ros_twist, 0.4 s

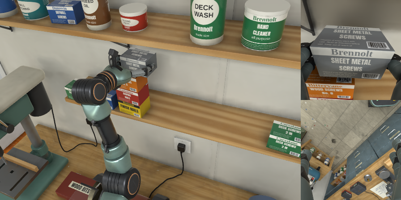R 324 -495 35, 0 0 -100, 0 100 0, 126, tips 0 -75 146, 12 74 147, -12 74 147. L 422 715 225, 74 65 -19, 66 -75 0, 94, tips 0 57 146, 12 -53 147, -12 -54 147. Camera 239 -33 685, 22 75 -63, 94 -34 -8

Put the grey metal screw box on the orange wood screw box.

right_twist: {linear: {x: 0.000, y: 0.001, z: 0.000}, angular: {x: 0.00, y: 0.00, z: 0.00}}
right_gripper: {position: 0.126}
right_thumb: {thumb_x: 0.000, thumb_y: 0.000, thumb_z: 0.000}
right_index: {index_x: 0.000, index_y: 0.000, index_z: 0.000}
right_middle: {middle_x: 0.000, middle_y: 0.000, middle_z: 0.000}
left_twist: {linear: {x: -0.069, y: 0.067, z: -0.001}, angular: {x: 0.00, y: 0.00, z: 0.00}}
left_gripper: {position: 0.079}
left_thumb: {thumb_x: 0.000, thumb_y: 0.000, thumb_z: 0.000}
left_index: {index_x: 0.000, index_y: 0.000, index_z: 0.000}
left_middle: {middle_x: 0.000, middle_y: 0.000, middle_z: 0.000}
